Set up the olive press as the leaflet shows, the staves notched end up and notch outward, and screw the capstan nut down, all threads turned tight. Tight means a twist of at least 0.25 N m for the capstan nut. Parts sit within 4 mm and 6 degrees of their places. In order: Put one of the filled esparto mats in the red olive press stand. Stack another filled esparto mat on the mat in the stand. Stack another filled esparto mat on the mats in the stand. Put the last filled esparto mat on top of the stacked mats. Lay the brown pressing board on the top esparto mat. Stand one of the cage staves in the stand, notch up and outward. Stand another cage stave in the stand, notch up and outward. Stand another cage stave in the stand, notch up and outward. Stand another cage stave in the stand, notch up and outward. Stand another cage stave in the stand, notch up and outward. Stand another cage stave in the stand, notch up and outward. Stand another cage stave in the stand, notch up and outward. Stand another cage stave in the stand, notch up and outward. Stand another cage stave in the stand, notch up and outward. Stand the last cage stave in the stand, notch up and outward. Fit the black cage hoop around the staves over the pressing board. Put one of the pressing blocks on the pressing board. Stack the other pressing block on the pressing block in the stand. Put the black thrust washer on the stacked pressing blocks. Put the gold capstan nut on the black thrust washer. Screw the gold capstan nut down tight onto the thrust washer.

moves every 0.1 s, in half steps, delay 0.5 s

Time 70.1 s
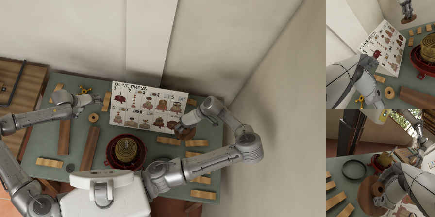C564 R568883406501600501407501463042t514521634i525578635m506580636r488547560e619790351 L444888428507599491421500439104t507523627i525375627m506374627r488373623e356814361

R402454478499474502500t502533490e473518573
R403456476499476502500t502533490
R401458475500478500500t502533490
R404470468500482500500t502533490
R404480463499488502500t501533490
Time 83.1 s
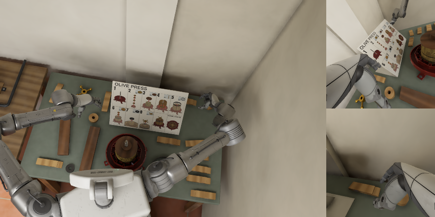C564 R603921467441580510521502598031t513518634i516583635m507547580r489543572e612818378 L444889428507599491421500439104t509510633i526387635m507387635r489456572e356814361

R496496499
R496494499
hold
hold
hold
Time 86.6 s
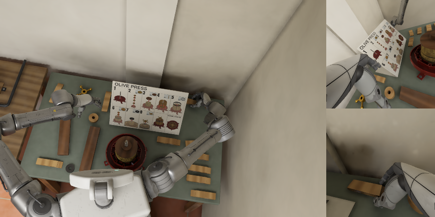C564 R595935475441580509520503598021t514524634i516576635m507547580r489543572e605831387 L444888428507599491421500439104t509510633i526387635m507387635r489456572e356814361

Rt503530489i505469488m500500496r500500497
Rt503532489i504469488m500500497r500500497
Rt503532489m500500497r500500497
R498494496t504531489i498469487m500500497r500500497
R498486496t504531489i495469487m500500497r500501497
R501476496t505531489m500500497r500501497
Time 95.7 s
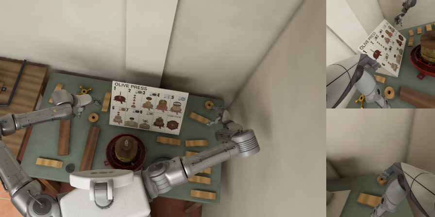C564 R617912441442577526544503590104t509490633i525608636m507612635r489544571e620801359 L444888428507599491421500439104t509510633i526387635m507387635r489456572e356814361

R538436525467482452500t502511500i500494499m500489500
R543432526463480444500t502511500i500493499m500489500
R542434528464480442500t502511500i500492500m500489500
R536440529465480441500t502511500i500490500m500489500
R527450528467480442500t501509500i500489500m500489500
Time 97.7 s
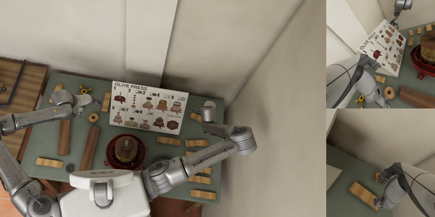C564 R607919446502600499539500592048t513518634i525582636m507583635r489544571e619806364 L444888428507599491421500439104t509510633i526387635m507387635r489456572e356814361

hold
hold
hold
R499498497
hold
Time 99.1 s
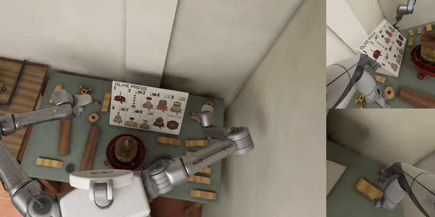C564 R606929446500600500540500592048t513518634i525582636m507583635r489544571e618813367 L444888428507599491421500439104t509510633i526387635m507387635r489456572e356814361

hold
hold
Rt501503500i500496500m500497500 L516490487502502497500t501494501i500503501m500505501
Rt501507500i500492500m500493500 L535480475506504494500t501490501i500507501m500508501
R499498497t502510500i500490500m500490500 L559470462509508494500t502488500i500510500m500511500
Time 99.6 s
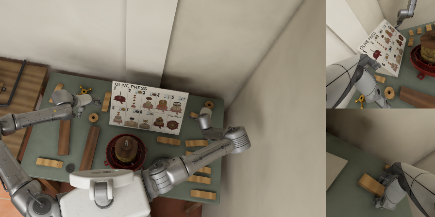C564 R606935446500600500540500592048t513518634i525582636m507583635r489544571e618818369 L444888428507599491421500439104t509510633i526387635m507387635r489456572e356814361

R499494497t502511500i500489500m500489500 L575462452511510491500t502489500i500510500m500511500
R499474497t501509500i500494500m500495500 L583458447512510489500t502490500i500509499m500511500
R499448497t500504499i500496499m500498499 L586458447513510487500t502490500i500509500m500511500
R498418496498502499500t501517495i499491497m500493497r500500498 L584458445515510488500t502489500i500510500m500511500
R498396492496506499500t503528490i498485495m499487494r500500497 L583458447515510488500t502489500i500511500m500511500
R499390476487522501500t503532488i497484494m499486494r500500497 L583458447513512487500t501491500i500511500m500511500
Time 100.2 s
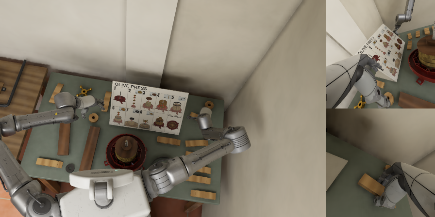C564 R606935446500600500540500592033t514525634i526574636m507575635r489544571e618818369 L454884423510599496418506442085t511499634i525397636m507397635r489456572e357815362

R502398458476538503500t503533488i497482494m499484494r500500497 L583460447513512487500t500498500i500505500m500505500
R498404446468546505500t503532489r500500497 L585460448513510487500t500498500i500504500m500504500e548530529
R495408439463550505500t503532489r500500497 L585458448512510489500e554530531
R489412437462552503500t503532489r500501497 L585458448512512489500t500492499i500505499m500505498r500500498e557532530
R482418440461554505500t503532489r500501497 L585458448513512487500t500499500i500502500m500501500r501500500e562532529
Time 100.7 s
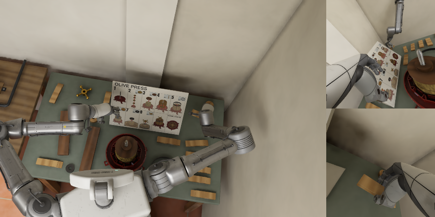C564 R606917445500600498544502590029t515527634i526572636m507573635r489544569e619802362 L477873410520598507415521452053t513483634i525412635m507414636r489456572e363824366

R471424442459556504500t503532489r500501497 L583460447515510488500t500497500i500502500m500502500r500500499e568532528
R461430443459556504500t503532489r500501497 L579462449515510488500t499503501i500499501m500498501r500500501e572528526
R450440445456556505500t503532489 L571480461511508491500
R443448448455558506500t503532489r500501498 L557498475507506493500
R434458451456560505500t503532489r500501499 L532504488
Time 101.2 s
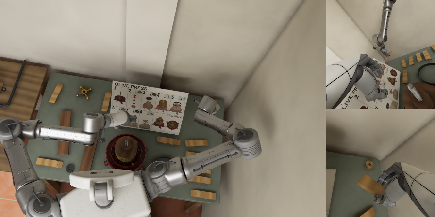C564 R605891428487594470580528553029t515527634i525572635m506573635r489544564e619791355 L503860396532593517413536466039t514476633i525420635m507422634r489456570e377832374

R424468452458558506500t503532489 L509502494502502497500
R414478453458558506500t503532489
R406486457458558506500t503532489
R403498462461554505500t503532489
R402506464463552505500t503532489e484516542
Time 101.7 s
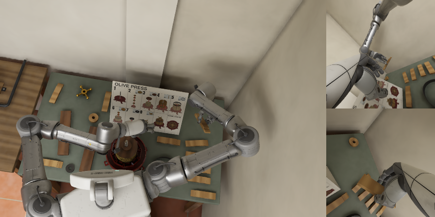C564 R593876414463580453591541499029t515527634i525572635m506573635r489546560e617792360 L520856388539589522414544474043t514479634i525419636m507420635r489456571e392839379

R397514468465550506500t503532489e485514538 L499498497
R395518471468548505500t503532489
R393522473470546506500t503532489
R398524473471544505500t502532489
R416520478476536503500t502532489
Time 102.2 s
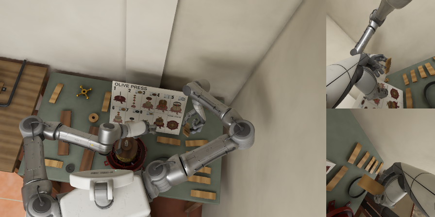C564 R568873403436561454574533441029t515527634i525572635m506573635r489546560e614795368 L521856388540589522414545475044t514479634i525419636m507420635r489456571e392840378

R439514484482526502500t502532489
R468506491489516502500t502532489
R488502497t502532489
Rt502532489
Rt502532489
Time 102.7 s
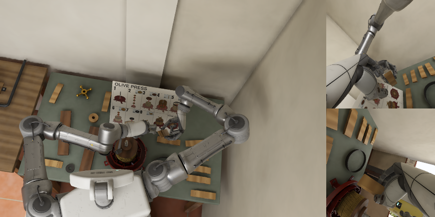C564 R540878396418548470541514410029t515527634i525572635m506573635r489546560e611800376 L521856388540589522414545475044t514479634i525419636m507420635r489456571e392840378

R498498496t502532489 L499500497t501497500i500503500m500502500
Rt502532489 L504510501502500501500t501494500i500507500m500505500
Rt502532489 L509520504t501494500m500505500
Rt502532489 L513526506502500501500t501495500i500507500m500505500
Rt502532489 L513528506t501495500i500507500m500505500
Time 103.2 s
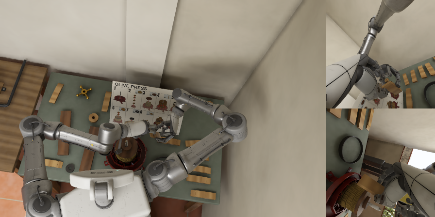C564 R534879395414545475532508406029t515527634i525572635m506573635r489546560e611801377 L521856388540589522414545475044t514479634i525419636m507420635r489456571e392840378

Rt502532489 L511528505t501496500i500507500m500505500
Rt502532489 L508524503t501495500i500507499m500505500
Rt502532489 L504514501t501496500i500507499m500505500
Rt502532489 Lt501496500i500506500m500505500
Rt502532489 Lt501495500i500505500m500505500
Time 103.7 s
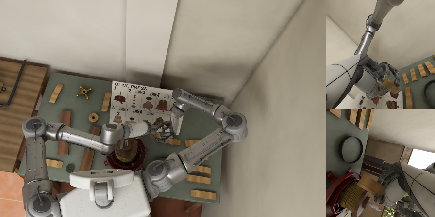C564 R534879395414545475532508406029t515527634i525572635m506573635r489546560e611801377 L523862390539589523414545475028t515472634i525429636m507426635r489456571e395844378

Rt502532489 Lt501495500i500505500m500505500
Rt502532489 Lt501495500i500501500m500505500
Rt502532489 Lt501495500m500505500
Rt502532489 Lt500500499m500505500
Rt501532489 Lt500497499i499504499m500502499
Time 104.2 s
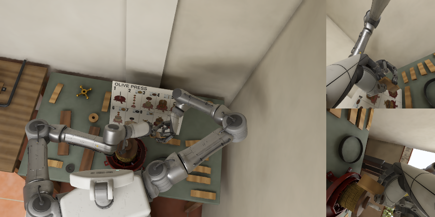C564 R534879395414545475532508406029t515527634i525572635m506573635r489546560e611801377 L525865391540589523414545475013t516466634i526438636m507434635r489456571e396847378

Rt501532489 Lt501490497i499507498m500504497r500500498
Rt501532489 Lt502482495i498509497m500506496r500500497
Rt501532489 Lt502481494i498509497m499508496r500500497
Rt501532489 Lt502482494i498510496r500500497
Rt501532489 Lt502483494r500500497
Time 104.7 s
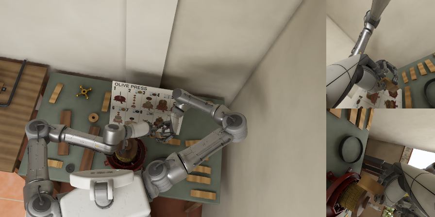C564 R534879395414545475532508406029t515527634i525572635m506573635r489546560e611801377 L525865391540589523414545475007t516463634i525439636m507439636r489456571e396847378

Rt501532489 Lt501483494r500500497
Rt501532489 Lt501483494r500500497
Rt501532489 Lt501483494r500499497 B499502494
Rt501532489 Lt501483494r500499497 B497506482
Rt501532489 L499498494t501483494r500499497 B494510469
Rt501532489 Lt501483494r500499498 B492513457
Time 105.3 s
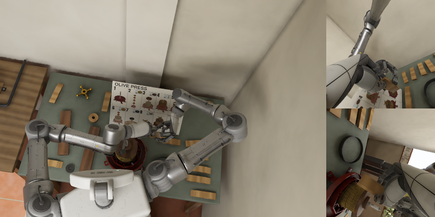C564 R534879395414545475532508406029t515527634i525572635m506573635r489546560e611801377 L525865391540589523414545475005t517461634i526440636m506439635r489456566e396847378

Rt501532489 Lt501483494r500499498 B491517446
Rt501532489 Lt501483494r500499499 B489520436
Rt501532489 Lt501483494r500499499 B488522430
Rt501532489 Lt501483494 B488523426
Rt501532489 Lt501483494 B488524423
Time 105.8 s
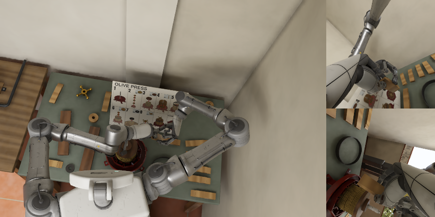C564 R539879389413545480526508404029t515527634i525572635m506573635r489546560e615801362 L529865385541589520413545481005t517461634i526440636m506439635r489455562e401847381

Rt501532489 Lt501483494 B487524423
Rt501532489 Lt501483494 B487524426
Rt501532489 Lt501483494 B488522431
Rt501532488 Lt501483494 B490519439
Rt501532488 Lt501483494 B491516448
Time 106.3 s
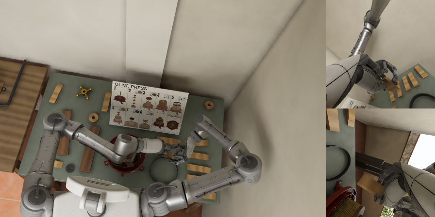C564 R555879360411545505498508400029t515527634i525572635m506573635r489546560e621801316 L544865359545589508411545506005t517461634i526440636m506440635r489454560e419847390

Rt500532489 Lt501483494 B493513459
Rt500532489 Lt500483494 B495509471
Rt500532489 Lt500483494 B497505484
Rt500532489i498483495m500485494 Lt500483494
Rt500532489 Lt500483494
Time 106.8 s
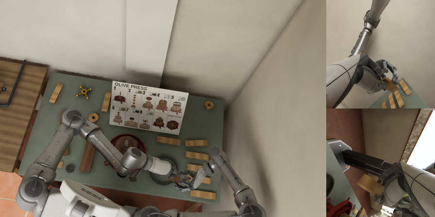C564 R561879334414545525476509403029t515527634i525572635m506573635r489546560e615801274 L550865335546589498414545526005t517461634i526440636m506439635r489454560e437847394

Rt500532489 Lt500483494
Rt500531489 Lt500483494
Rt500531489 Lt500483494
Rt500531489 Lt500483494
Rt500530489 Lt500483494
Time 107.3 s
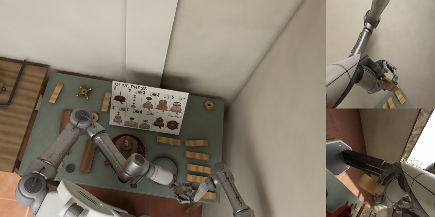C564 R561879325417545532469508405029t515527634i526572635m507573635r489546560e612801264 L551865327546589495417545532005t517461634i526440636m506439635r489454560e441847394

Rt500530490m499486495 Lt500483494
Rt500531490 Lt500483494
Rt500531490 Lt500483494
Rt500516496i499492498m500493497 Lt500483494
Rt500500499i500499500m500499500 Lt500483494
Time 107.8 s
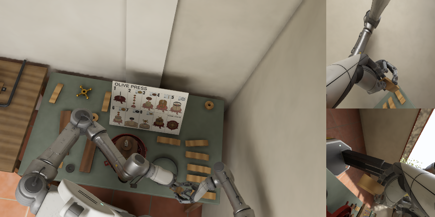C564 R561879325416545531469508405029t515527634i526572635m507573635r489546560e612801264 L551865327546589495417545532005t517461634i526440636m506440635r489454560e441847394

Rt500499500i500501500m500501500 Lt500483494
Lt500483494
Rt500501500i500501500m500501500 Lt500483494
Rt500500499i500501500m500501500 Lt499483494m500507497
Rt499496500i500505500m500505500 Lt499483494
Rt499493500i499510500m500508500r500498505 Lt499483494
Ri499508500 Lt499483494
Rt500497500r500499506 Lt499483494
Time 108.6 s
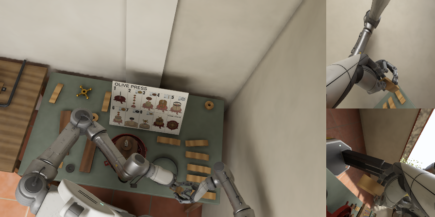C564 R561879325416545531469508405034t514524634i526574636m507574635r489546560e612801264 L551865327546589495416545532005t517461634i526440636m506440635r489454560e441847394

Rr500499506 Lt499483494
Rt500501500r500499506 Lt499483494
R505494496 Lt499483494
R518486491 Lt499483494
R532480488501498498500 Lt499483494
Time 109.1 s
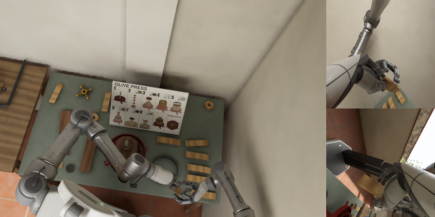C564 R561879325416545531469508405049t513518634i525583636m507582636r489544565e612801264 L551865327546589495416545532005t517461634i526440636m507439635r489454560e441847394

R544476488504494498500 Lt499483494
R544486505513480499500 L493500507499494502500t499483494
R530508534524460497500 L485502526498486506500t499483494
R516524559530446494500 L473508552497474512500t499483494
R510528569536442493500 L463512574495460518500t499483494
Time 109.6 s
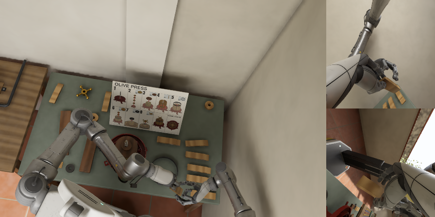C564 R566877324416545531469509405048t513519634i525583636m507583636r489543571e612800262 L551865327546589495416545532005t517461634i526440636m507439635r489454560e441847394

R507528565537442491500 L457514587493452522500t499483494
R508528560537442491500 L454512587493450524500t499483494
R508526560537442491500 L454514587493450524500t499483494e473474516
R507526562537442491500 L456514588493450524500t499483494
R506526564537442491500 L456514591493450524500t499483494
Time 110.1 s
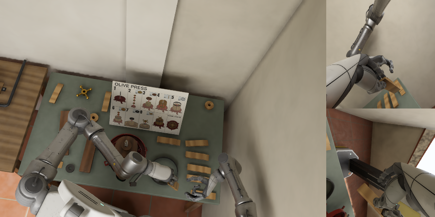C564 R574879333410543509505530405048t513519634i525583636m507583636r489543571e613805276 L547868338538592500409538514005t517461634i526440636m507439635r489454560e436847396

R506526564537442491500 L457514594495450526500t499483494
R506526564536442493500e488518547 L455516593495450526500t499483494
R505526561538442494500e488512543 L455514593495450526500t499483494
R503524560539442492500e491512532 L455514593495450526500t499483494
R505524558539442492500e492516526 L456514596493450524500t499483494
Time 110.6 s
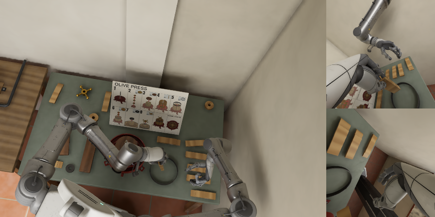C564 R578888349419553474556558441048t513519634i525583636m507583636r489543571e611813293 L533873365514599505408515465005t517461634i526440636m507439635r489454560e428843400

R505524558539442492500e495522518 L456514596493450524500t499483494
R503526557539442492500e497520512 L456516596495450526500t499483494
R503526557539442492500e497522508 L459514583497456522500t499483494e507490500
R504526555539444492500 L468510563497466515500t498483494e506486502
R504524555539442492500 L479504539498478511500t498483494e506486502
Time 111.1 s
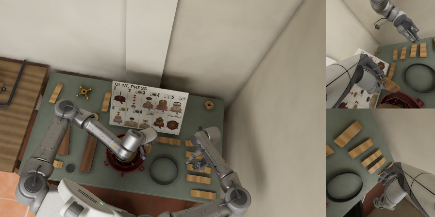C564 R581895364439566457576565493048t513519634i525583636m507583636r489543571e609816302 L522877388492600500429494430005t517461634i526440636m507439635r489454560e424838402

R503526553538442494500 L489500517t498483494e507494500
R503526553538442494500 Lt498483494
R506526552539442495500 Lt498483494
R506526552539442495500 Lt498483494
R506528552540442493500 Lt498483494
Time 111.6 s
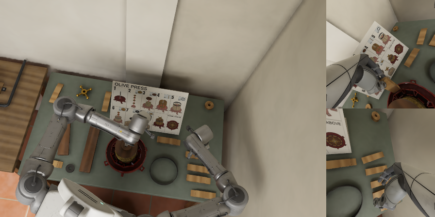C564 R585903379468584457567553552048t513519634i525583636m507583636r489543571e609821303 L512881407477597489459481411005t517461634i526440636m507439635r489454560e424834402

R505528551539442492500i500499500 Lt498483494
R507528550538442494500e498528496 Lt498483494
R506534542534450496500 Lt498483494
R505544529526464498500 Lt498483494
R500542514516480498500 Lt498483494
